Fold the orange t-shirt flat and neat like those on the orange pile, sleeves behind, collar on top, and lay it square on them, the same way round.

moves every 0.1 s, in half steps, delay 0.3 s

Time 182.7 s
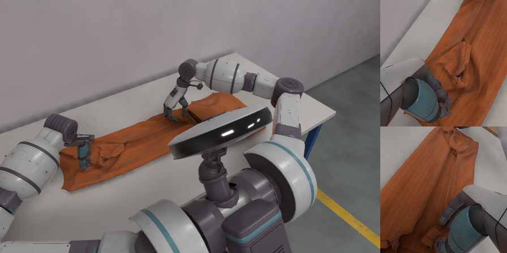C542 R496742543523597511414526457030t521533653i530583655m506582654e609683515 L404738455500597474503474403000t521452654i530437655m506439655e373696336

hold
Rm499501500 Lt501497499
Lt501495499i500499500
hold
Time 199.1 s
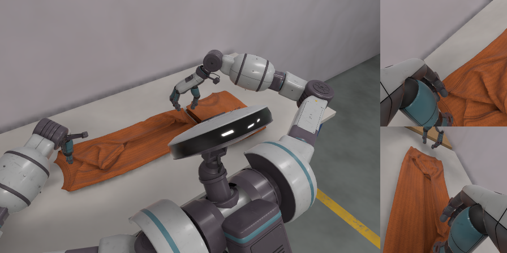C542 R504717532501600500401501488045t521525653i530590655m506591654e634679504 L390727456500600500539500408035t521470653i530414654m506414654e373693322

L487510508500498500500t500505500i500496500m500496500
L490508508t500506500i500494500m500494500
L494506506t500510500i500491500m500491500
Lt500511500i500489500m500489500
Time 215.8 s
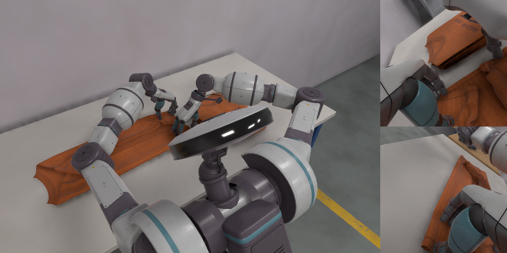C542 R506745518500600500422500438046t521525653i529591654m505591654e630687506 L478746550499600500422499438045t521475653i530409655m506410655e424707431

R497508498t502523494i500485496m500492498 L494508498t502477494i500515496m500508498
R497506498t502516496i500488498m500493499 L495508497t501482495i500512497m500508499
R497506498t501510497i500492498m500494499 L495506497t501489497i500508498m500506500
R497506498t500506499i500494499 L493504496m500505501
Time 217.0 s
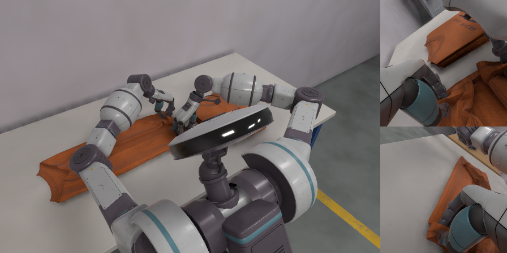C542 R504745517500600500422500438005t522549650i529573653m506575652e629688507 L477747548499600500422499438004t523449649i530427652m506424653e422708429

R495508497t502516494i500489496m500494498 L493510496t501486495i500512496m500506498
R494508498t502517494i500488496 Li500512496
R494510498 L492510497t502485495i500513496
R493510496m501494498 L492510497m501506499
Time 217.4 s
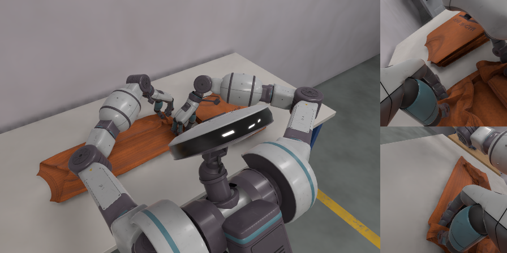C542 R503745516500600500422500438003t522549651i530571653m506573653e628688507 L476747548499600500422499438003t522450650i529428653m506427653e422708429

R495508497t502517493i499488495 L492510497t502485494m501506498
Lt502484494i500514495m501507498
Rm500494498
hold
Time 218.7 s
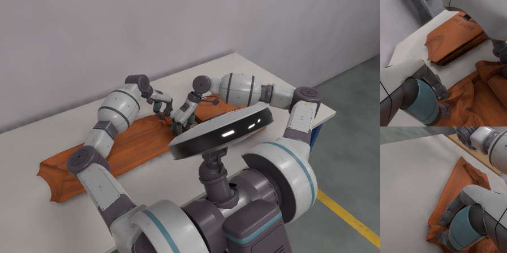C542 R502745515500600500422500438002t522549651i531570654m506571654e627688507 L475747547499600500422499438002t523450651i530428654m506428653e421708428

R495502497 L492504497500500500500
R487488491 L484488492501500498500
R478472485502502497500 L476472486502500497500
R473462479503502495500 L472462481503500495500
R471460475503500495500 L471460475503500495500
R469460474503500495500 L469460474503500495500i499515495
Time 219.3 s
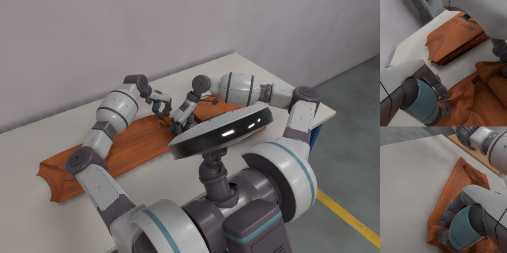C542 R501743514500600500422500438001t522549651i531570654m505571654e627688508 L473745546500600500422500438001t523450651i531428654m506429653e419708427

R466458472503500495500e466478515 L468458476503502495500
R463454473503500495500 L465454474503502495500
R461452469503500495500 L462452470503500495500t501482493i499515494m501507498e465486469
R461450469504500493500 L461450469504500493500e463486465
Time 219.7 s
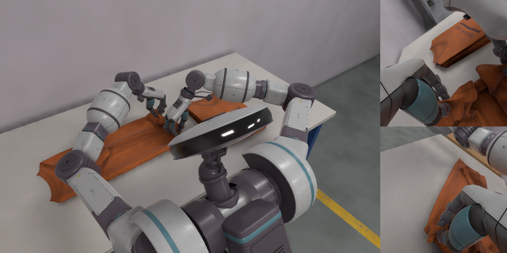C542 R496736510503600502421504438001t522549651i531570654m505571654e621686510 L468738542503600503422504438001t523450651i531428654m506429653e413707422

R457446467504500493500 L458448469504500493500
R456446465504498493500 L457448467503500492500t501481493i499516494m500507497
R456446465504500493500 L455446467503500492500
R456446465506500494500 L456446465504500493500
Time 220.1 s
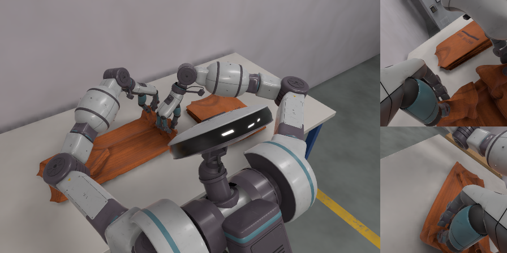C542 R487725504508600506422510439001t522549651i531570654m505571654e613681514 L460727535507600507422510439001t523450651i530428654m506430654e406705416

R454444464506500494500e437458511 L456446465504500493500m500507497
R454442464504500493500 L457446464504500493500t502480492
R454444464504500493500 L456446465504500493500i499516494
R454448464504500493500 L456448465504500493500e474486468
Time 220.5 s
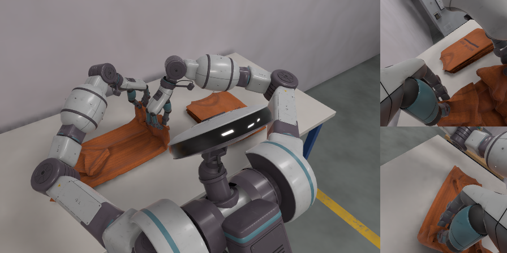C542 R478714497512599510422516439001t522549651i531570654m505571654e600675517 L451716528512599510422515439001t522450651i530429654m506430654e400703409

R454448464504500493500 L455450467504500493500m501507497e475486466
R456448465504500493500 L456450465506502492500e477488470
R456452465506500494500 L457454467504502493500
R457456467506500494500 L459458468504500493500
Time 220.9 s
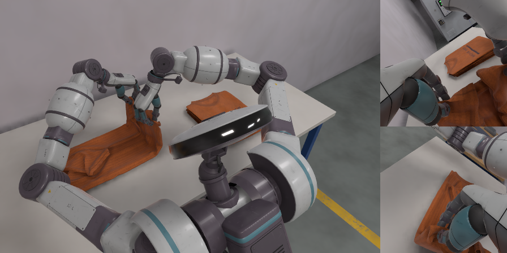C542 R469702490517598513423521440001t522549652i531570654m505571654e587667518 L442705522516598514423521439000t522450651i530429654m506430654e394702402

R459460468506500494500 L461460469504500493500
R461464469504500493500e440458489 L462464470504500493500
R462468470504500493500 L463468473503500495500
R464472471503500495500 L465474474503500495500
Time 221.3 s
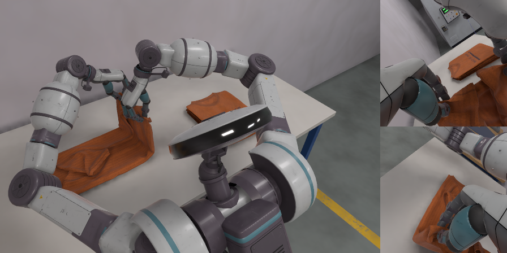C542 R460693483521596516424527441001t522549652i531570654m505571654e573659518 L434695515521596517424527440000t522450651i530429654m506431654e390700395

R467478473505500496500 L468478476503500495500
R470484477 L470486477502500494500e488498475
R471490478502498497500 L473490479502500497500
R476494482502500497500 L476494482502500497500
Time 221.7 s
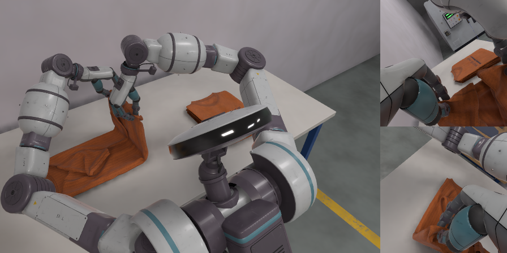C542 R453686477525595519425532442001t522549652i531570654m505571654e562652515 L426689509525595520426532441000t522450651i530429654m506431654e387699390

R481496485502500497500 L483496486
R490498493 L490498493
hold
hold
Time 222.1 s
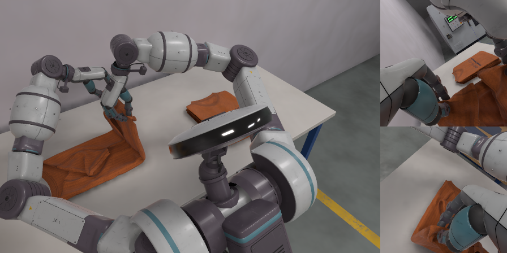C542 R447684473528594521426535442001t522549652i531570654m505571654e553649513 L421687505527594522427535442000t522450651i530429654m506430654e384700385

hold
hold
hold
hold
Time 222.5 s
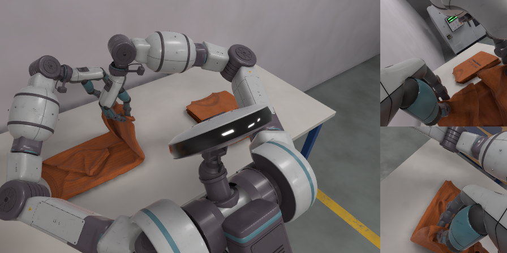C542 R447684472528594521426535442001t522549652i531570654m505571654e551648513 L421686505528594522427535442000t522450651i530429654m506430654e384700385

hold
hold
hold
hold
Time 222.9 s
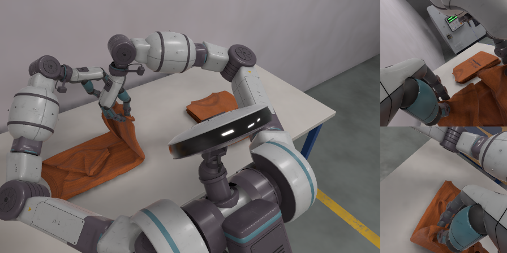C542 R447684472528594521426535442001t522549652i531570654m505571654e551648513 L420686505528594522427535442000t522450651i530429654m506430654e384700385

hold
hold
R493500493502500497500 L492500494502502497500
R485500487505500496500 L485500487503502495500
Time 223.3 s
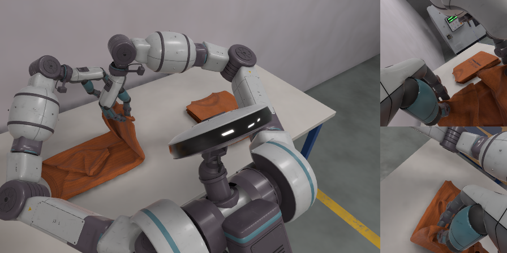C542 R447684472528594521426535442001t522549652i531570654m505571654e552648513 L421686505528594522427535442000t522450651i530429654m506430654e384700385

R476502482505500496500 L476502482503500495500
R473506479503500495500e467486488 L475506480503500495500
R473510479503500495500 L473510479503500495500
R471514478505500496500 L472514481503500495500
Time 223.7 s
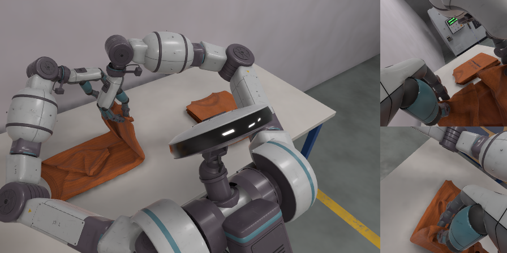C542 R445684471529593523427537443001t522549652i531570654m505571654e549647512 L419686503530593523427538443000t522450651i530429654m506430654e384701384

R470520477505500496500 L468518479503500495500i499517494
R467522473503500495500 L468524476503500495500
R465526474503500495500 L465526474505500496500e490520464
R463530473505500496500e453498480 L465528474503500495500m500508497e491520463
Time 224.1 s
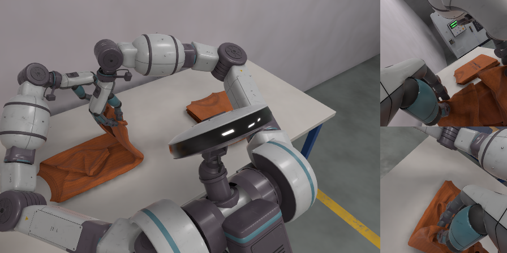C542 R439686467532591526428541444001t522549652i531570654m505571654e542645509 L413688499533591525428541444000t522450651i530429654m506430654e383704379

R464534471505500496500e451498479 L461532472503500495500t502479492
R462534470505500496500e451502479 L461534472504500493500
R461540469504500493500e448506477 L461540472504500493500
R458542469504500493500 L459542472504500493500i499517493
